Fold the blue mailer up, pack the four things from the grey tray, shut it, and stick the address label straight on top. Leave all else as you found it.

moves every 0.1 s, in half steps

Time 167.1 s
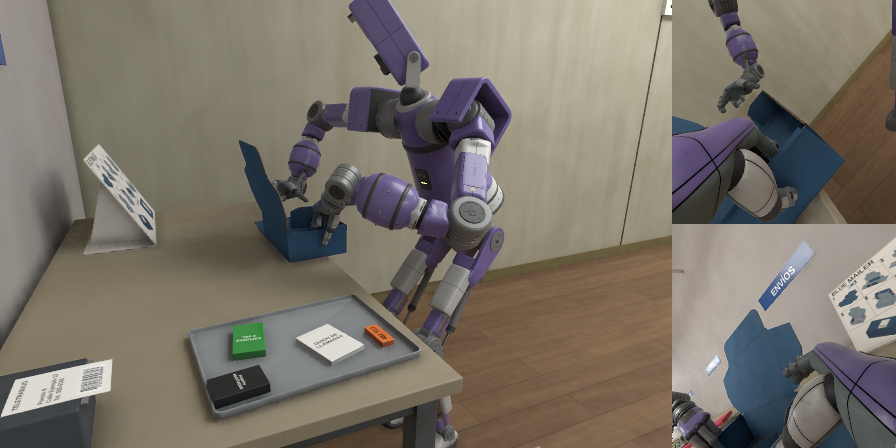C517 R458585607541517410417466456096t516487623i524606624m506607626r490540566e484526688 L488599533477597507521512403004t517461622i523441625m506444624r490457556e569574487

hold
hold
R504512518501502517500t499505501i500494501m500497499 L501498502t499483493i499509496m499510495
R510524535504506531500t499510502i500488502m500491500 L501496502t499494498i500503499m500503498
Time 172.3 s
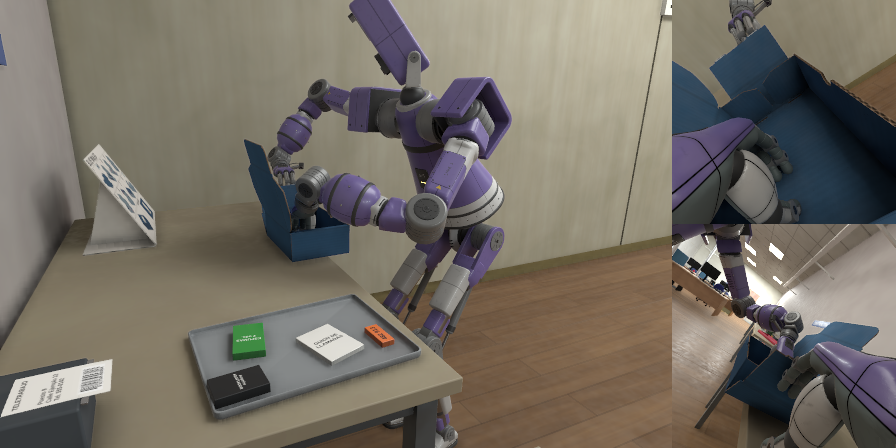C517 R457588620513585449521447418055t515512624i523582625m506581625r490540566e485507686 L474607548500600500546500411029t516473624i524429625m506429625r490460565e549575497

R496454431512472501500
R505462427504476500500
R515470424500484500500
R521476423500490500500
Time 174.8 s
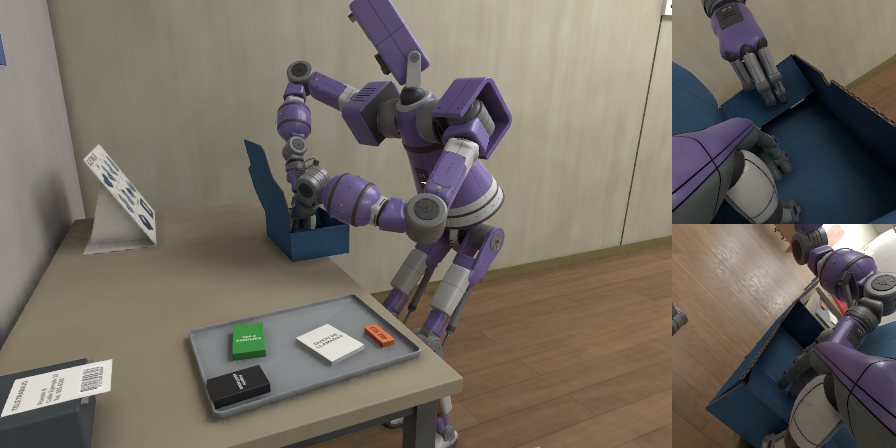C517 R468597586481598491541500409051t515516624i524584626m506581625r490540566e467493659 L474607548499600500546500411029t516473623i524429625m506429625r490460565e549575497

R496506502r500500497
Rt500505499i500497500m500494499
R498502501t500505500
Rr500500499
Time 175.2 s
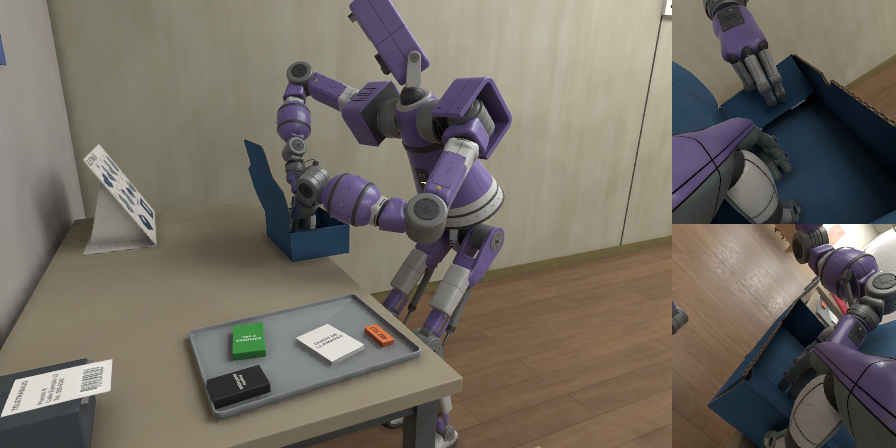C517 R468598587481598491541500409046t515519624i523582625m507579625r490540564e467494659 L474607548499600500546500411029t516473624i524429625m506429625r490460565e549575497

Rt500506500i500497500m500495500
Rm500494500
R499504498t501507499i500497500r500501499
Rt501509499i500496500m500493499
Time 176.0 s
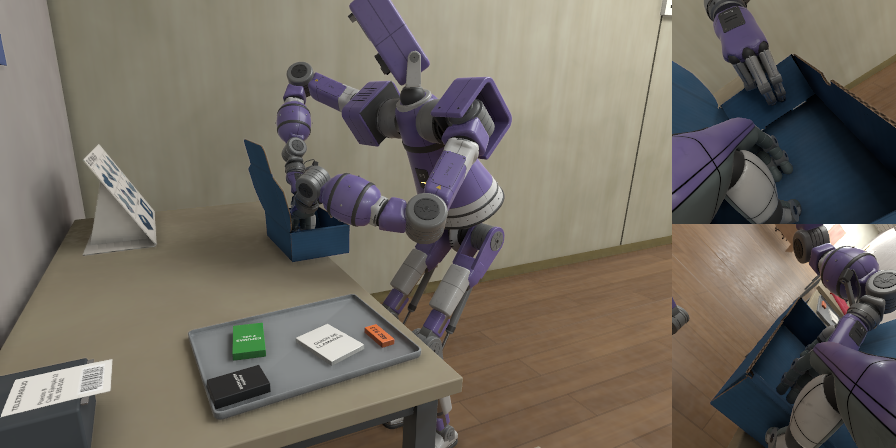C517 R468598587481598491541500409036t515523624i523576625m506573625r490541561e467494659 L474607548499600500546500411029t515474624i524430625m506430625r490460565e549575497

R496504502t502515497i500495499m500492498r500500499
R496504502t502515497r500500499
R498504501t502516497i499496500m500493498r500500499
R499504503t502516496i499495500m500492498r500501499
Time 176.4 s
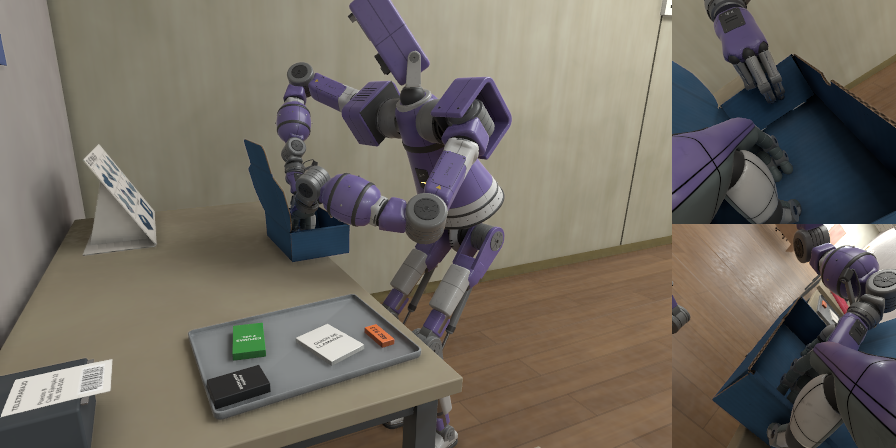C517 R467598588481598491541500409028t515528623i523572624m506570624r490541560e468494660 L474607548499600500546500411029t515474624i524430625m506430625r490460565e549575497

R499504503t502517495i499494499m500491497r500501499
R498504501t502518495i500494499m500491498r500500499
R498502501t503518495i500494499m500491498r500500499
R498502501t503519495i500495499m499491498
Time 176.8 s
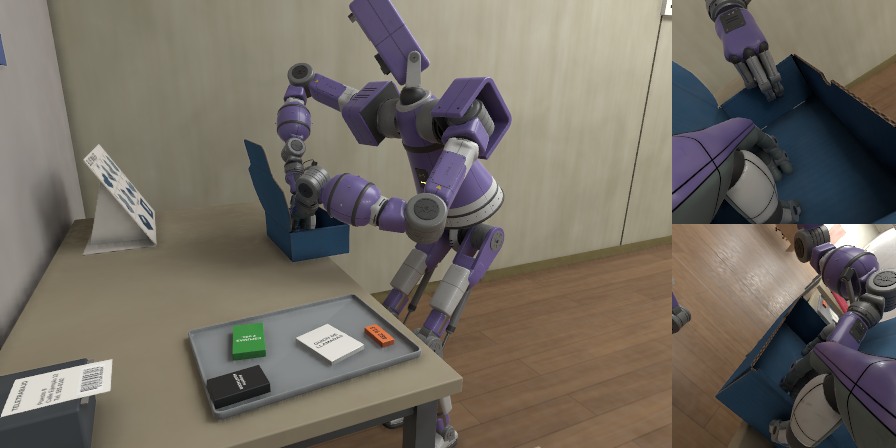C517 R467598589481598491541500409019t515532623i523567624m507565624r490542559e468495661 L474607548500600500546500411029t515474624i524430625m506430625r490460565e549575497

R498502501t503520494i500494499m499490497r500500499
R498502501t503521493i499493498m499490496
R498502501t503521492i499492498m500488495r500501499
R498502501t504522492i499491498m500486495
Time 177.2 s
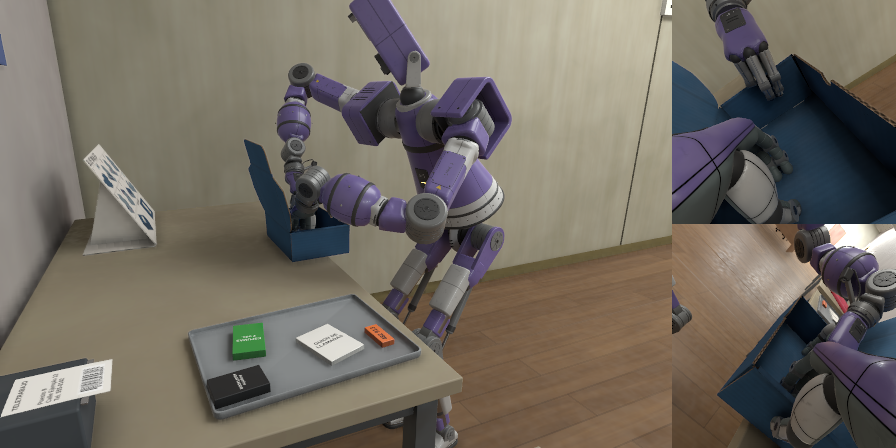C517 R467598590481598491541500409016t515534623i523566624m506565625r490542558e469495662 L474607548499600500546500411029t515474624i524430625m506430625r490460565e549575497

R496502502t504523491i499490497m500486494r500501499
R497502504t504524490m499484493
Rt503525490i499489497r500500499
hold
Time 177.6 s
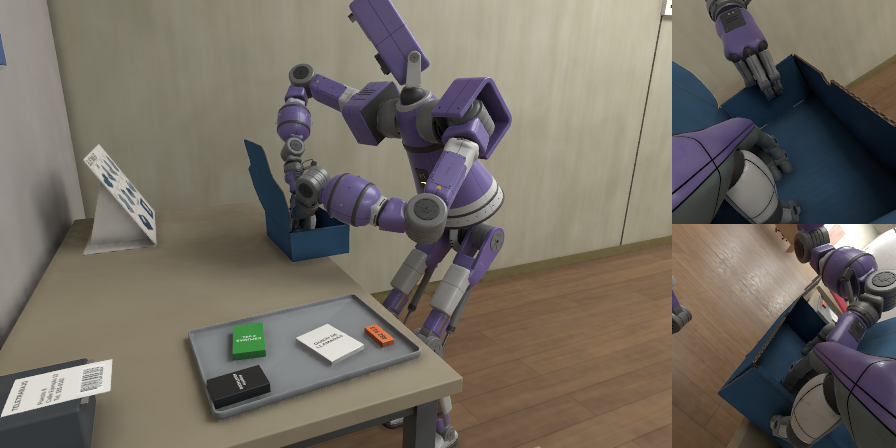C517 R466598590481598491541500409014t515536623i523566624m506565625r490543557e469495663 L475607548499600500546500411029t516473624i524429625m506429625r490460565e549575497

hold
R498502501499502498500
R496502502488502494500t504524490i499488497m499483493
R497502504478500491500
R495502504470500488500e545606598
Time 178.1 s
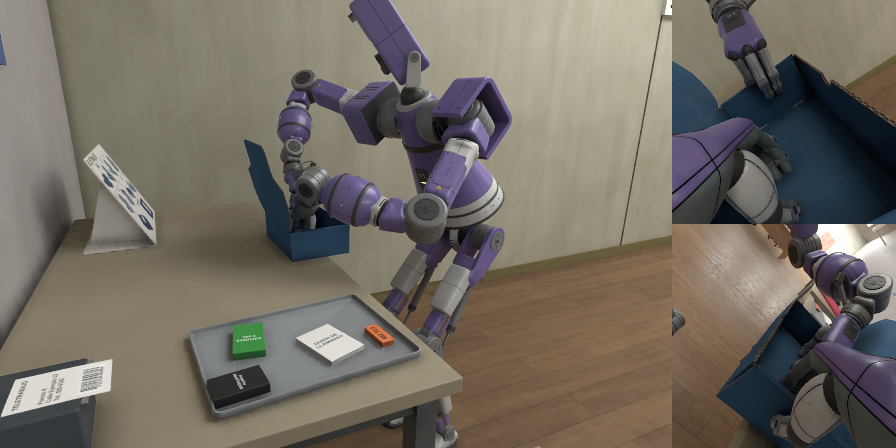C517 R466598590484597484540491409014t515536623i524566625m506565625r490543556e472502671 L475607548499600500546500411029t516473624i524429625m506429625r490460565e549575497

R497502504470500488500
R498502501480500490500t504522490m499482491r499500499
hold
R500500496
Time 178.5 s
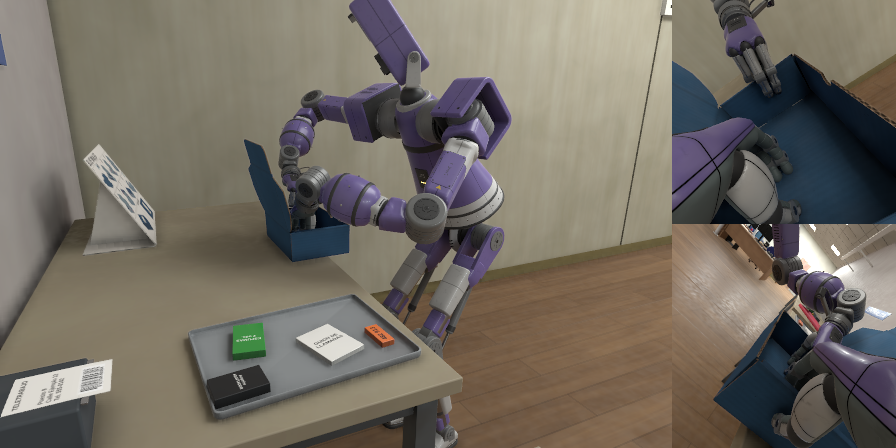C517 R466598591491595470539476411011t515538622i524564625m507564625r489543556e478517683 L474607548500600500546500411029t515474624i524430625m506430625r490460565e549575497

hold
hold
hold
hold
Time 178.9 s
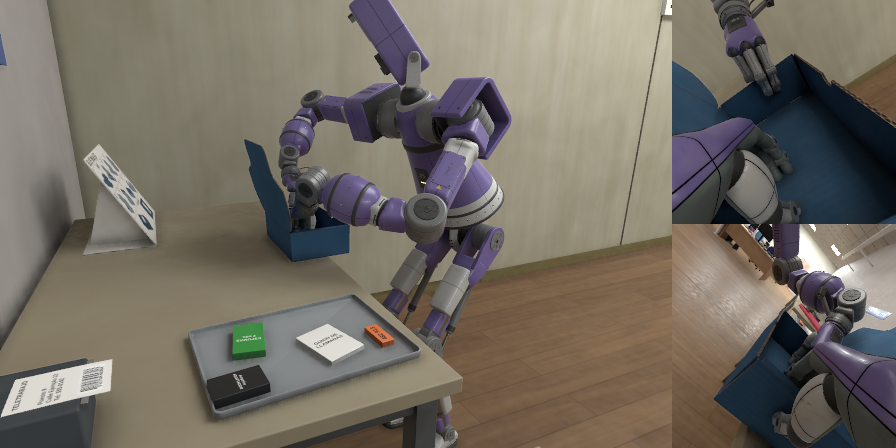C517 R466599591491595470539476411005t515540621i523559624m506559624r489543556e478517682 L474607548500600500546500411029t515474624i524430625m506430625r490460565e549575497

Rt504519492i499496498
Rm499489494
R499498498504500503500
R499500498512500506500
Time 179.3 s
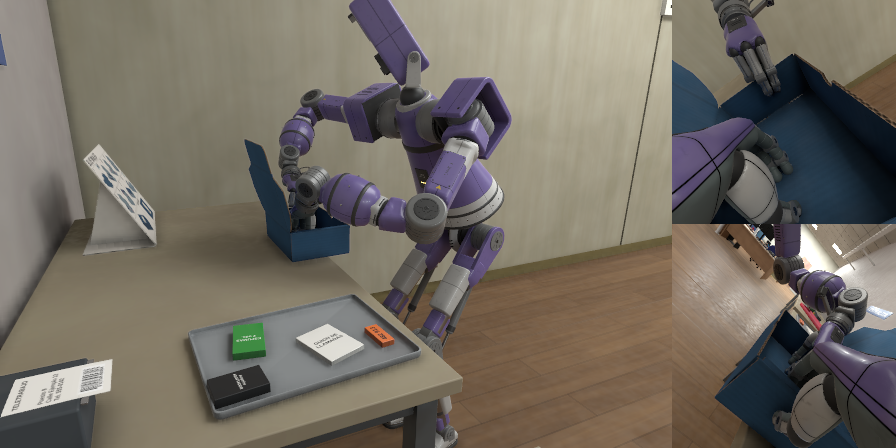C517 R466599591490595472540478411004t515540621i523560623m506560624r489543556e478516682 L474607548500600500546500411029t515474624i524430625m506430625r490460565e549575497

R499502498514500507500t504521492i499493498m499485493
R499508498514500507500t504520492
R499512498511500504500
R499520498i499492497m499484492
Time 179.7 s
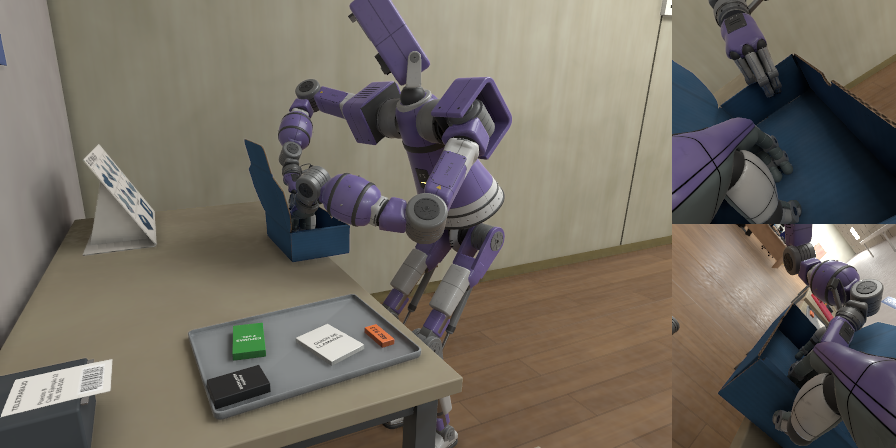C517 R466599591486597480541487410004t515541622i523560624m506560624r489543556e474508676 L475607548499600500546500411029t515474624i524430625m506430625r490460565e549575497

R498524501
R498528501t503522490m499487494
R498530501
R499530503502502499500
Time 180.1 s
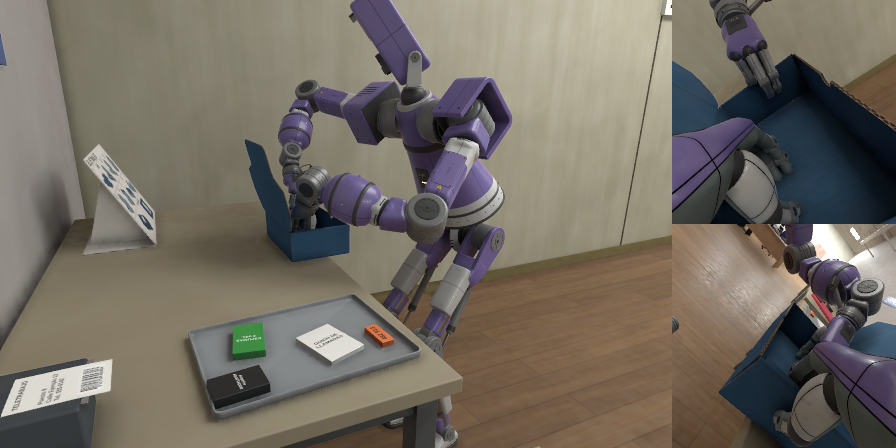C517 R466600591486597480541487410003t514541621i523559623m507559624r489543556e473508676 L475607548499600500546500411030t515474624i523430625m506430625r490460565e549575497

hold
hold
R498518501507500501500 L506480499
R499510498512500503500 L511446499502498499500
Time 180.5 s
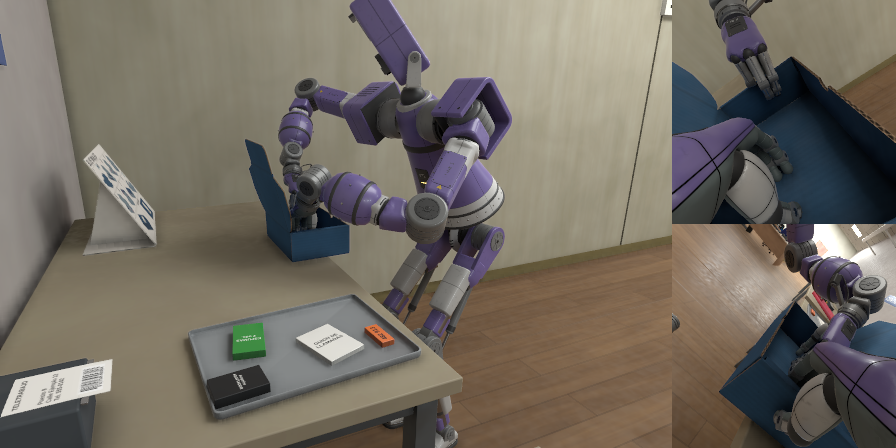C517 R466599591484597482541490409003t515542621i523560623m507560624r489543556e473507675 L476604548500600500546500411033t515477624i524429625m506429625r490460565e549575497

R499504498 L511416499t500502500i500499500r500500501
R500500500 L512412501500498500500
L510428502
R500502500 L507462501
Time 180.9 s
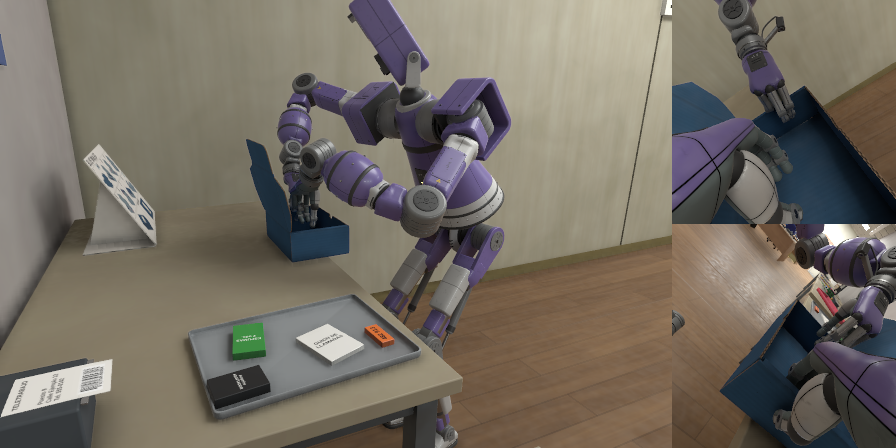C517 R466599591484598485541492409004t515542622i523560624m507560624r489543556e472502671 L478588548499600500547500412034t515478624i524428625m506429626r490460566e547569493

Rt503518492i499492498m498487495
Rt503521490i499491497m498486494
R500500500 L500500500
hold
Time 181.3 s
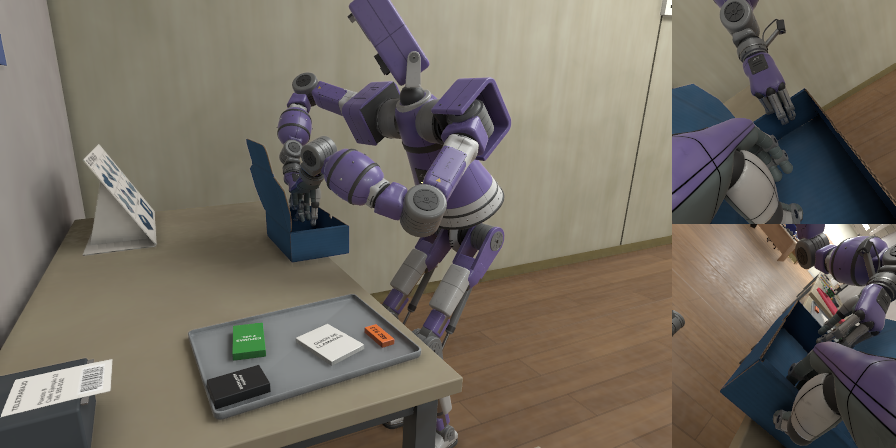C517 R466599591484598485541492409004t515541622i523560624m505560625r489543556e472502671 L478588548500600500547500412034t515478624i524428625m506429626r490460566e547569493

hold
hold
hold
R492500493500504500500 L507470497500498500500
R484500485500506500500 L516438488500496500500
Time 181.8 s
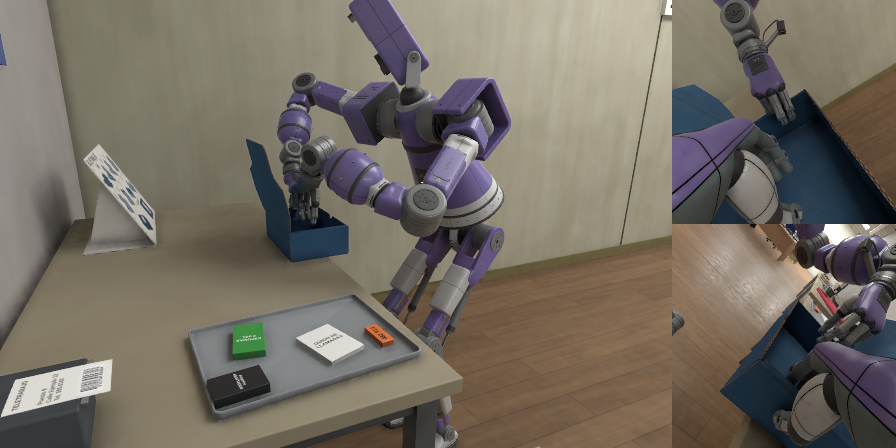C517 R466599591484598485541492409004t515541622i523560624m505560625r489543556e471502671 L478588548500600500547500412034t515478624i524428625m506429626r490460566e546568493

R477500480500508500500 L527428472503494501500
R475502476500508500500 L538434458505494502500
R474502473500510500500 L544438448508492503500
R470500470500510500500 L548436442508492503500
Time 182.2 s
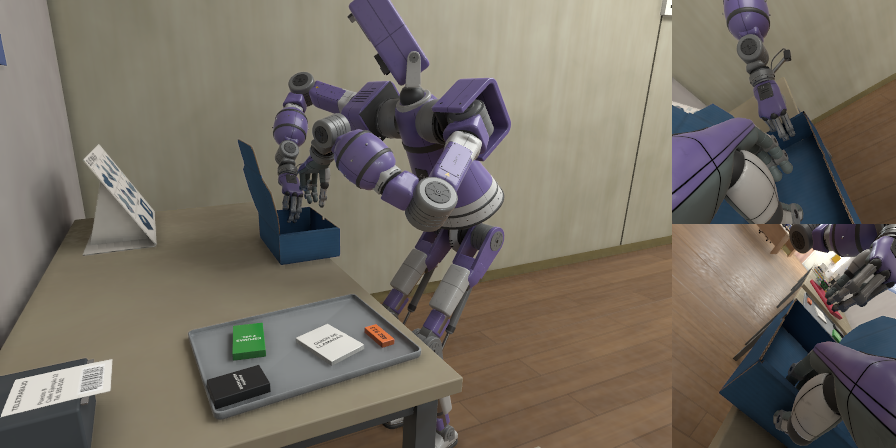C517 R461599586483598486535492406004t514541622i523560624m505560625r489543556e468502666 L486572541498600503552504414034t515478624i524428625m506429626r490460566e551563486

R467500467500508500500 L547438440506492504500
R464500466500506500500 L542442444506494504500
R461500465t502515494i499494498m500490495 L528462465
R460500463498504501500t502516494m500489495 L511486486502498499500
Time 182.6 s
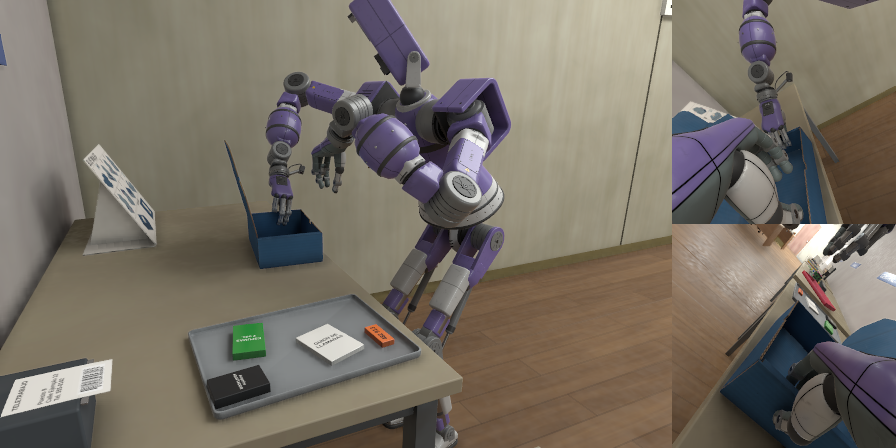C517 R454599579483598487531493405004t515541622i523560624m505560625r489543555e464502659 L494560530495600507555509417034t515478624i524428625m506429626r490460566e560559479

R460502463t502519491i499492497m500488494
R460502462t503522489i499491496m500486493
R462500463
R462500463t503523489i499489496m499485493
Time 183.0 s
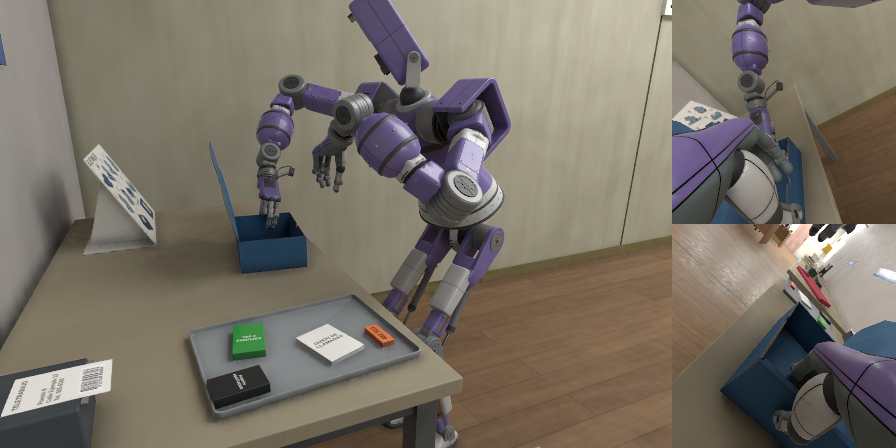C517 R446599572483598487529492405004t515541622i523560624m507560625r489543555e460505653 L494560530495600507556509417034t515478624i524428625m506429626r490460566e560559479

R461500465t502522490
R464500466500502500500
R465500468
R468500469
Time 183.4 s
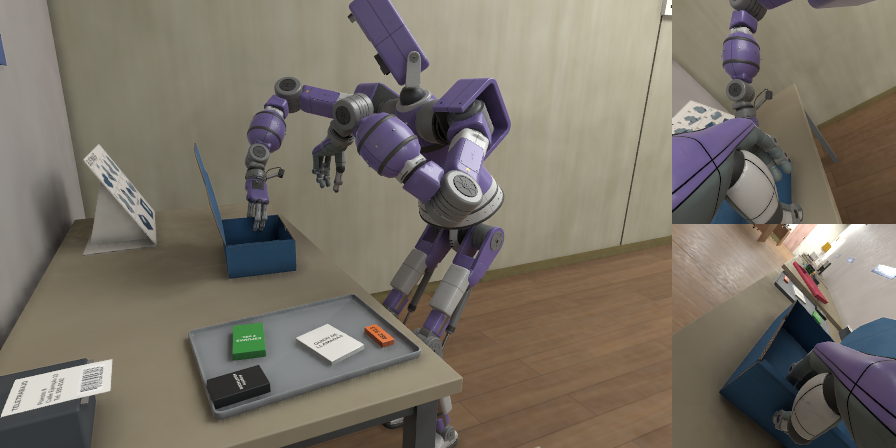C517 R438599564483598487529492405004t515541622i523560624m506560625r489543555e457507646 L494560530495600507556508417034t515478624i524428625m506429626r490460566e560559479

R472502473
R473502475
R476500478
R481502483
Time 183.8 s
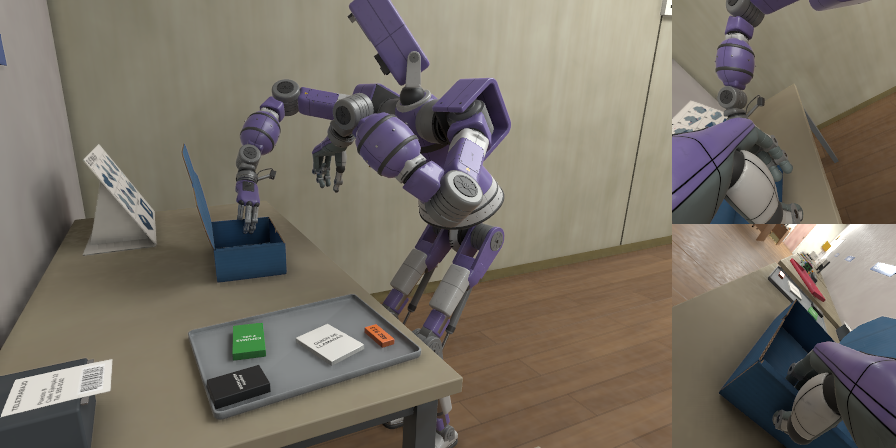C517 R432599559483598487529492405004t515541622i523560624m506560625r489543555e455509640 L494560530495600507556508417034t515478624i524428625m506429626r490460566e560559479

R490502489
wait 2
Rt502517493i499494498m499488495
Rt501513495i499496499m500491496
Rt500504499i500498500m500497499
Rt500499500i500500499m500501500
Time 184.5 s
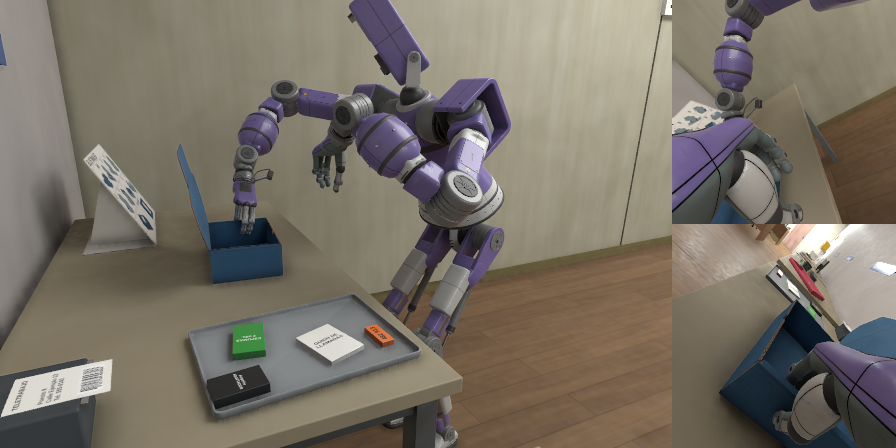C517 R431599557482598487529492405005t514540622i523560624m507560625r489543555e455509639 L494560530495600507556509417034t515478624i524428625m506429626r490460566e560559479

R500498500i500501500
R500490500t500499500i500502500m500501500e501496502
R498470496505496496500t500498500i500502500m500502500e503484496
R498450496510490493500t500492500i500506500m500505499r500499502
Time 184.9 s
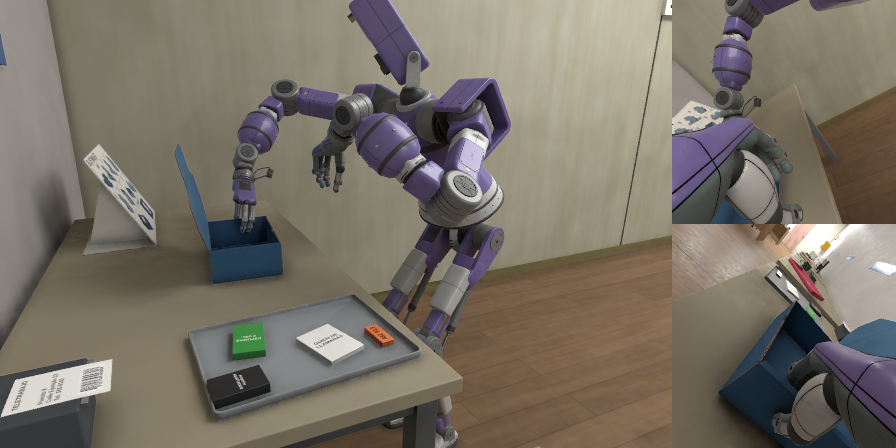C517 R431596557484598488529493405010t514538623i523563624m506563625r489543556e455508639 L494560530495600507556508417034t515478624i524428625m506429626r490460566e560559479

R498438496512488492500t500484501i500513501m500511500r500499505
R498438501512490492500t500484501i500512501m500510500r501497506
R497438512509494491500i500507501r501498506
R496436529508498489500t501495501i500501501r500499505
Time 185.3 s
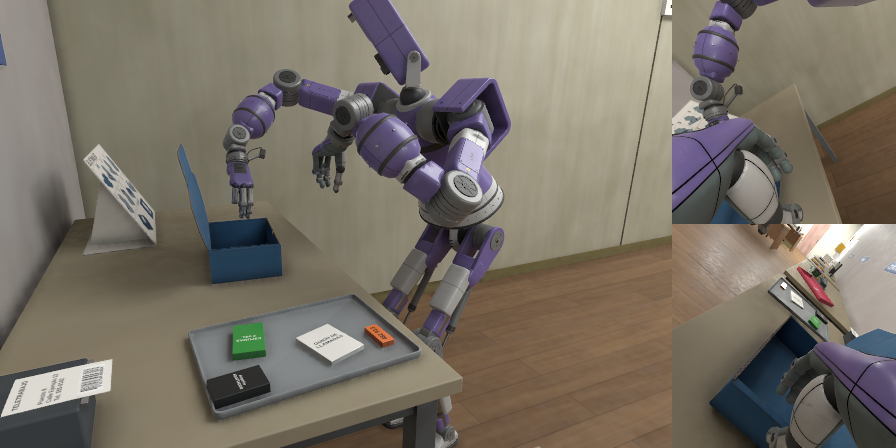C517 R431583558490599494536498407038t514522624i523575625m506573625r490540562e457500637 L494560530495600507556509417034t515478624i524428625m506429626r490460566e560559479

R494436552503502488500i500499500m500501500r500500504
R493436565500506487500
R494438576498508487500
R494440571498508487500
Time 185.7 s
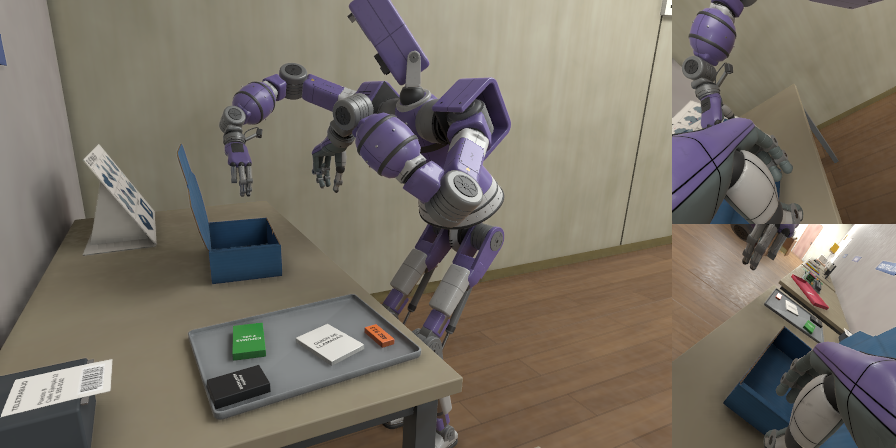C517 R430570570498600495533496406040t515520625i523574625m506574625r490540566e462495647 L494560530495600507556509417034t515478624i524428625m506429626r490460566e560559479

R495462546500506491500
hold
hold
hold
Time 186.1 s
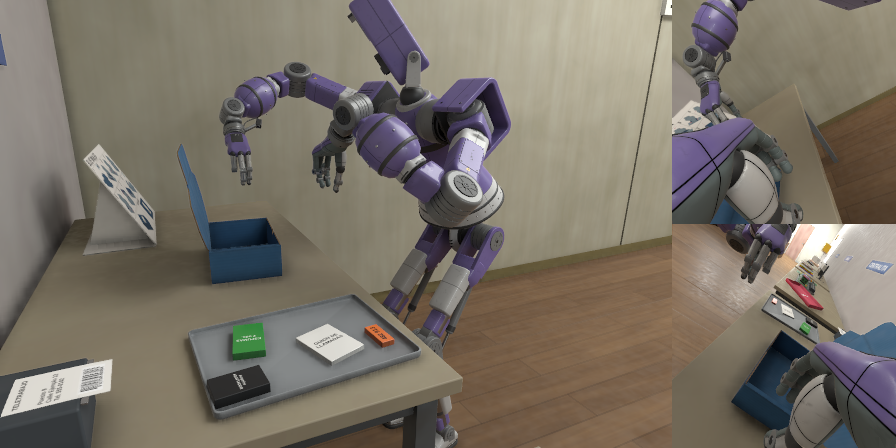C517 R430565576502600495530495405040t515520625i523574625m506574625r490540566e464494652 L494561530495600507556509417034t515478624i524428625m506429626r490460566e560559479

R522500536496506500500t500503500i500498500m500497500e520510552 L508500485t500503500i500497500m500497499
R545502572491512500500t500504499i500499500m500499500e544522603 L516500468t500509500i500491500m500491499
R560502589489514501500t500511498i500496500m500496499r500500498e561536624 L521500461t500514500i500486500m500486500
R558502581491512500500t500501500i500501500m500499500r500501500e565560618 L520498462t500517500i500484500m500484500
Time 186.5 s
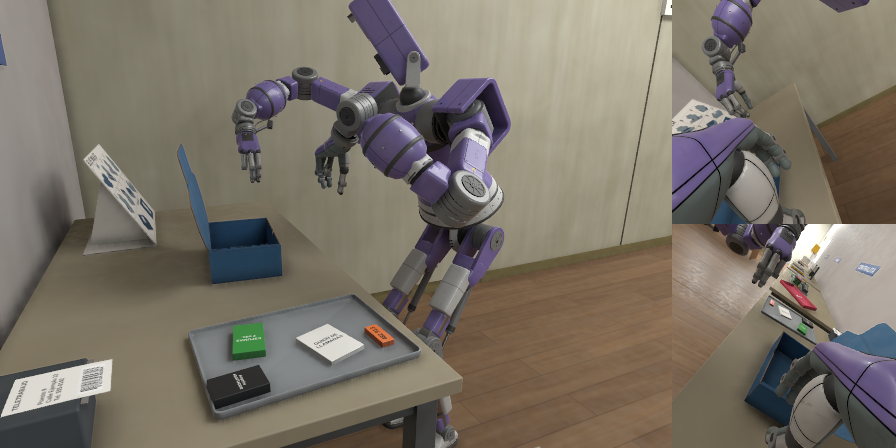C517 R437566588501599490523490403032t515525624i523572625m506572625r490540565e472498669 L496560525495600507556509417051t515486624i524420625m506420625r490460566e564559478

R546504564493510499500t500505500i500498500m500497500r500500499 L515500466t500518500i500485500m500483500
R533504546495508498500t500495501i500499500m500500501r500500501e545552563 L509500473t500514500i500487500m500486500
R529502537496506497500e540510538 L508502480
R529502537497504499500m500501500e542476527 L508500480m500497500
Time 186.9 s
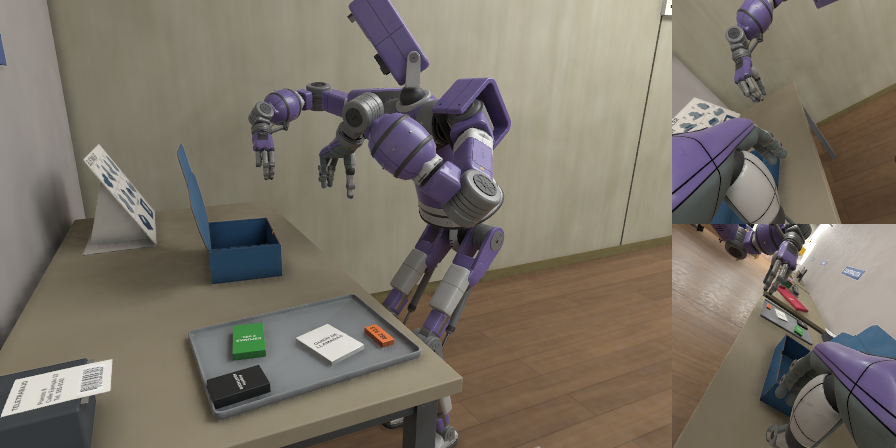C517 R445566598501599485517485403032t515524624i523571625m506571625r490540566e482508684 L499560519495600507556509417088t515505624i524402625m506401625r490460566e569558476

R533502546497506499500e552448522 L511500477
R542504566495510498500e575434527 L514500469
R553504583490514498500 L518500463
R561504591490514498500 L521498459
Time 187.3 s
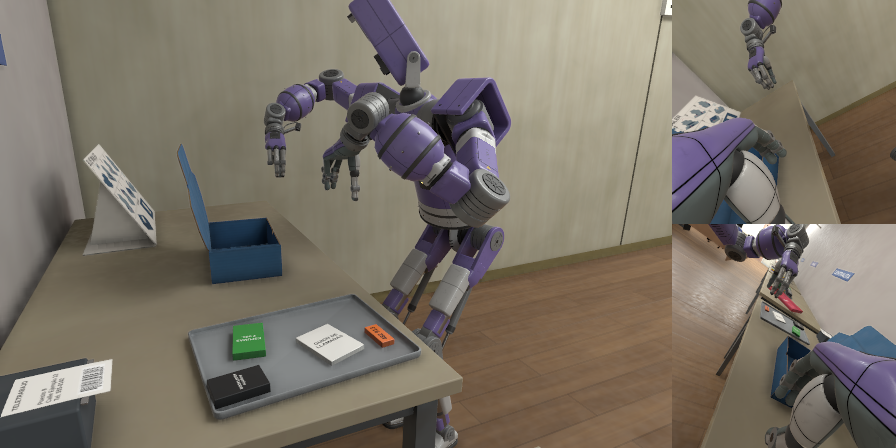C517 R453567610500598480511480403034t515522624i523571625m506571625r490540566e497496689 L502560513495600507556509417090t515506624i524401625m506401625r490460566e573557475

R563506590490514498500 L521500459
R561506586492514497500 L518502458
R559504587491514495500 L518502458
R559504587492512497500e599496513 L521500459
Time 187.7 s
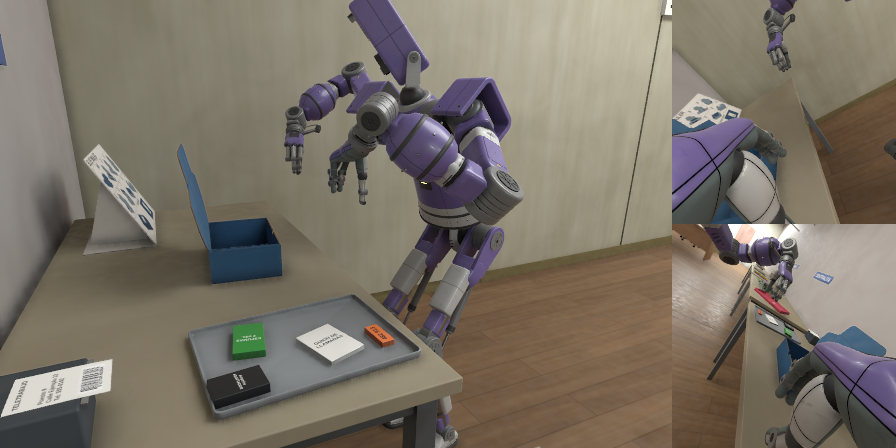C517 R466567628498596473500473404034t515522624i523571625m506571625r490540566e519491695 L506561504495600507556509417090t515506624i524401625m506401625r490460566e579556474

R560506589490512498500 L520500457
R562506588490512498500 L520500457
R553504574492510497500e567488492 L516500464
R529502542496506497500 L508500480
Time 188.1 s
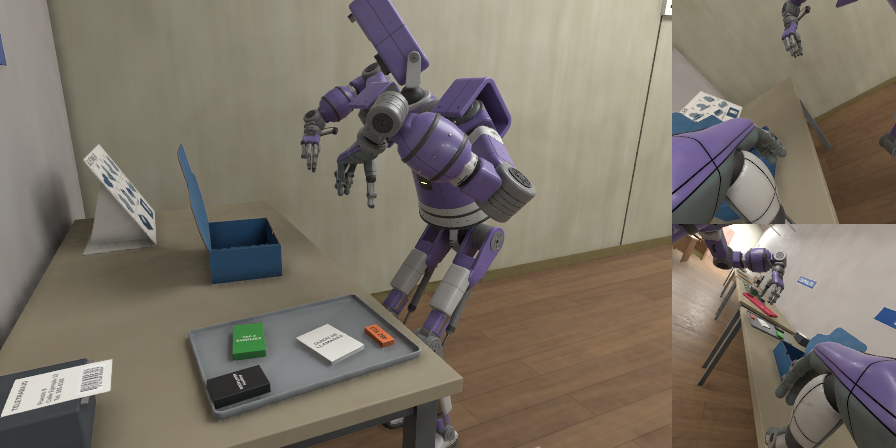C517 R476568643496594466492466406034t515522624i523571625m506571625r490540566e538491695 L509560497495600507556509417090t515506624i524401625m506401625r490460566e584554473

R510502515
R499502503
hold
hold
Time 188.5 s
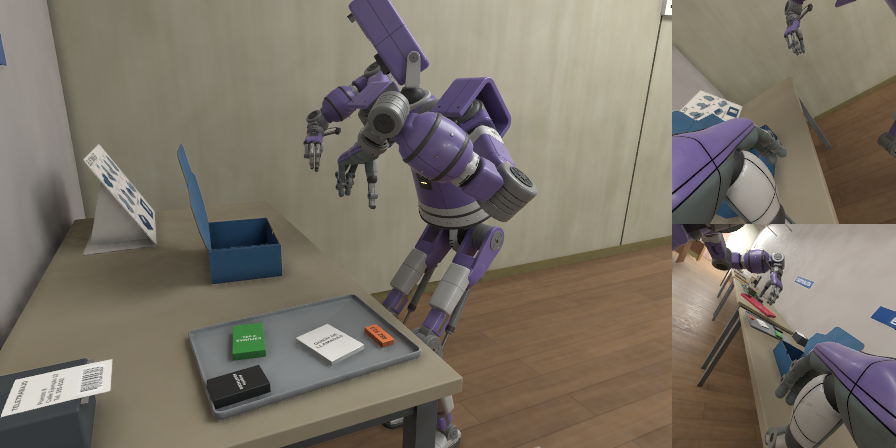C517 R479568647496594465490465407034t515522624i523571625m506571625r490540566e539491695 L510561495495600507556509417090t515506624i524401625m506401625r490460566e584554473

hold
B503502500
L500500500 B509507501
B518514502
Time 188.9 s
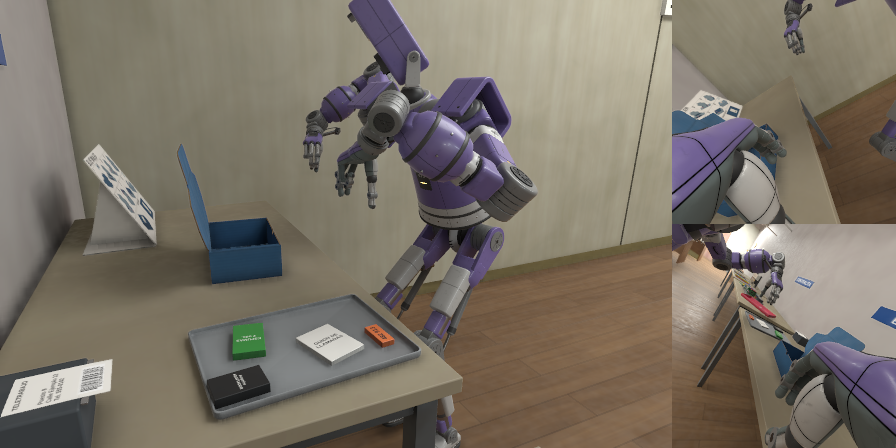C517 R478568645496594465491465407034t515522624i523571625m506571625r490540566e538490693 L510560493495600507556508417090t515506624i524401625m506401625r490460566e584554471

B526520504
B533525504
B539530505
B543534505
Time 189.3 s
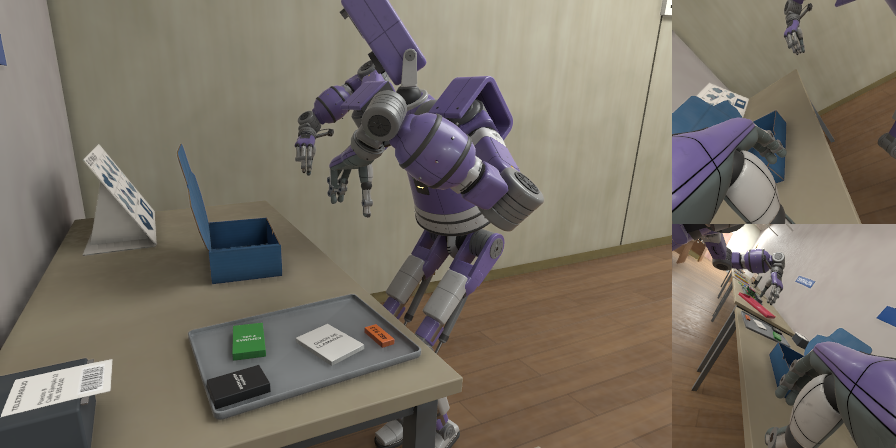C517 R472568626497594465492465407034t515522624i523571625m506571625r490540566e532490678 L505560475495600507557508418090t515506624i524401625m506401625r490460566e580554456

B547536506
B548537506
B549537506
B548537506
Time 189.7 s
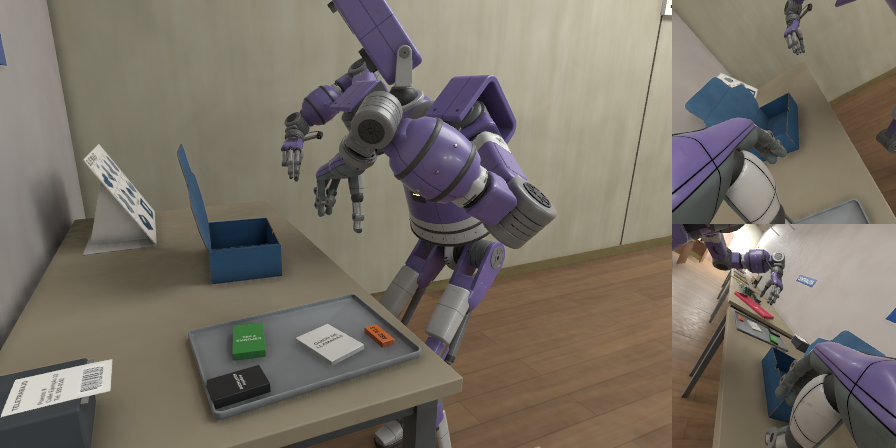C517 R463568600498594465493465406034t515522624i523571625m506571625r490540566e523490653 L499561450495600507558508419090t515506624i524401625m506401625r490460566e575554432

B545535506
B541532505
B535527504
B529522504
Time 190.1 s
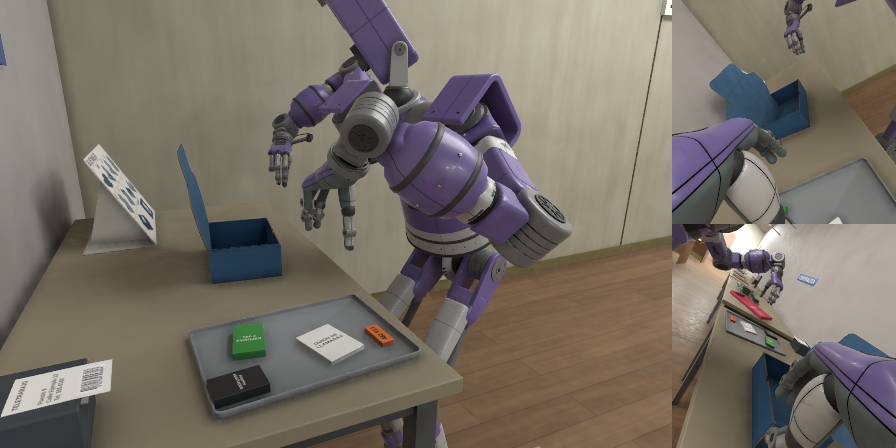C517 R457568578498594465495465406034t515522624i523571625m506571625r490540566e515490631 L495561429495600507559509420090t515506624i524401625m506401625r490460566e571554411

R500502504500500500500 B523517503
R501500502 B515511502
R501500502 B506505501
hold
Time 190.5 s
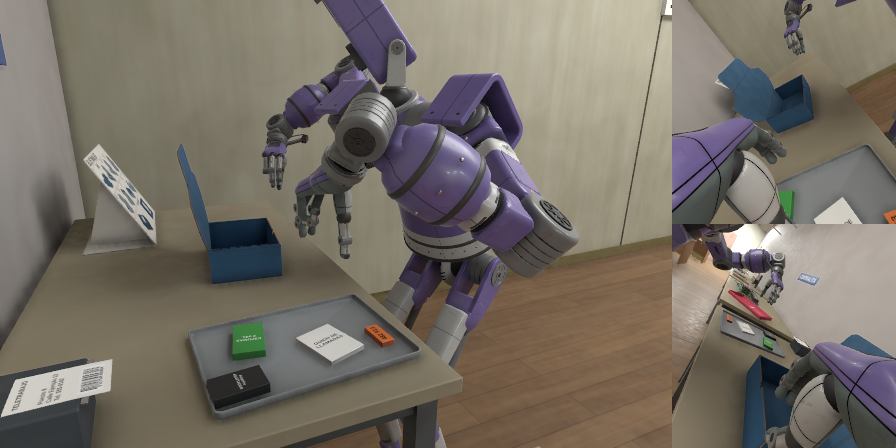C517 R455568571498594466495466406034t515522624i523571625m506571625r490540566e512490623 L494561422495600507560509420090t515506624i524401625m506401625r490460566e569554403

hold
hold
hold
hold
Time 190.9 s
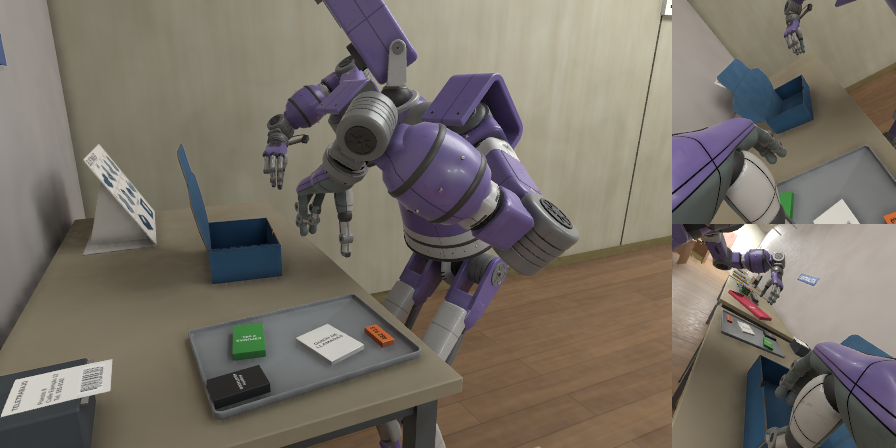C517 R455568572498594466495466406034t515522624i523571625m506571625r490540566e512490623 L494561422495600507560509420090t515506624i524401625m506401625r490460566e569554404

hold
hold
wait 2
L499500503
L496496506502502504500
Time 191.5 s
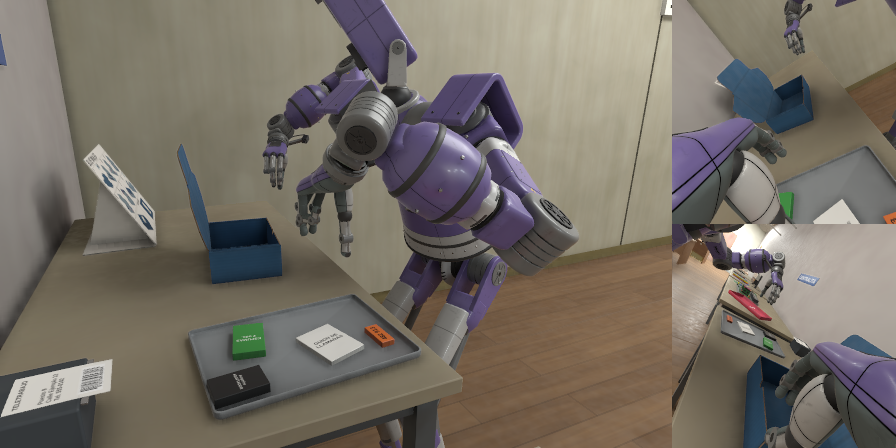C517 R455568572498594466495465406034t515522624i523571625m506571625r490540566e512490623 L494560423495600507560509420090t515506624i524401625m506401625r490460566e569554404

L491492513506504508500e502498499
L485490520510504511500e505494497
L481486529513504514500e505492497
L478480537518506518500e505494497
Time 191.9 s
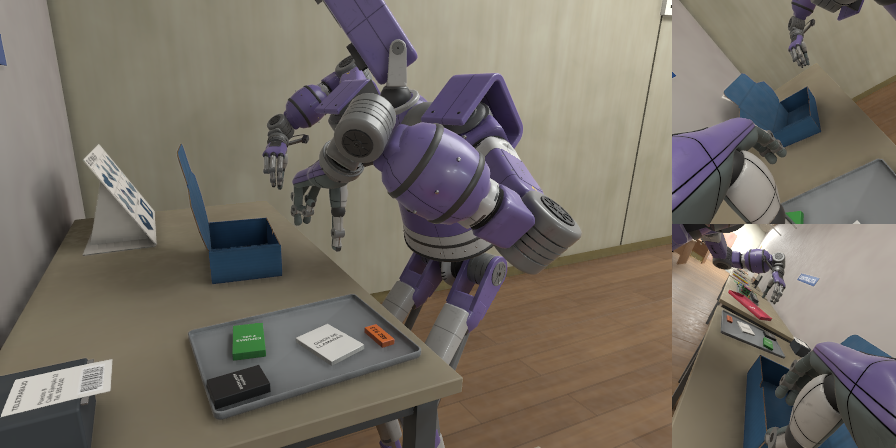C517 R455568572498594465495465406034t515522624i523571625m506571625r490540566e512490623 L490558428487598515556520420090t515506624i524401625m506401625r490460566e570553403

L474472543520506524500e508492498
L473466546525506524500e510492498
L470460548528504527500e510490498
L468456549533500527500e512490497
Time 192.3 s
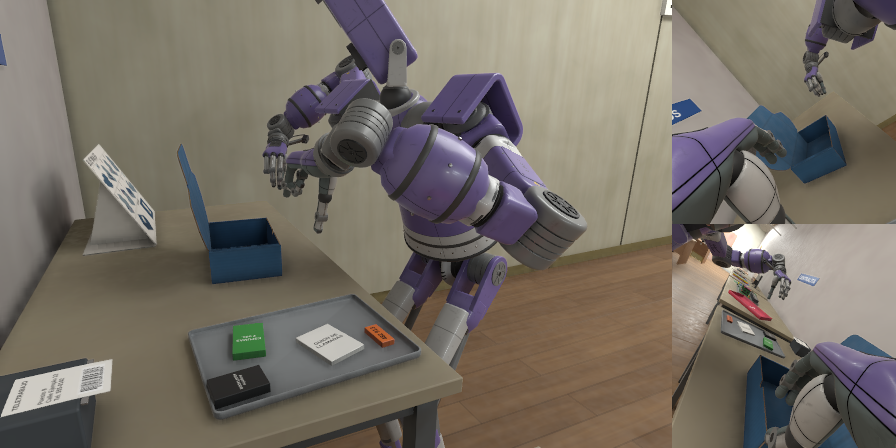C517 R455568572498594466495465406034t515522624i523571625m506571625r490540566e512490623 L484550438471590533548543423090t515506624i524401625m506401625r490460566e571551403

L467448547538496529500e514490498
L466442540540492528500e516488497
L463440533543486526500e516488497
L461440521546478522500e517490499
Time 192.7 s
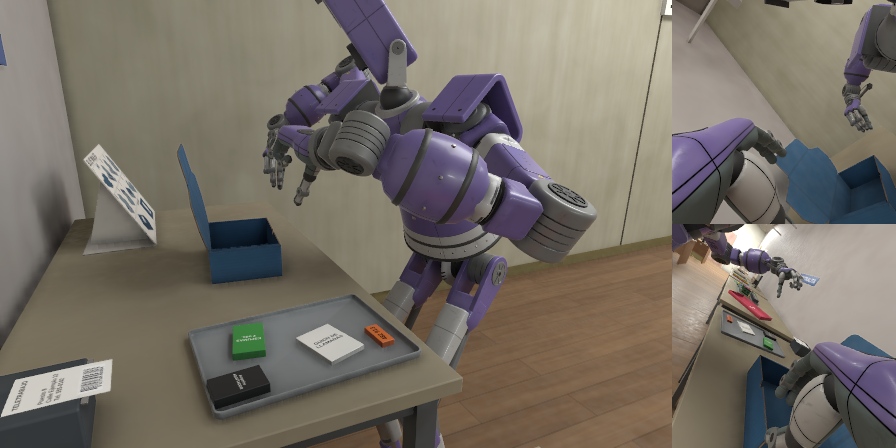C517 R455568572498594466495465406034t515522624i523571625m506571625r490540566e512490623 L476537447452570553542571444090t515506624i524401625m506401625r490460566e574549402

L458442505547472520500e517488499
L454450487547464515500e519484498
L452462470547458506500e519484498
L452482450546452498500e520486500
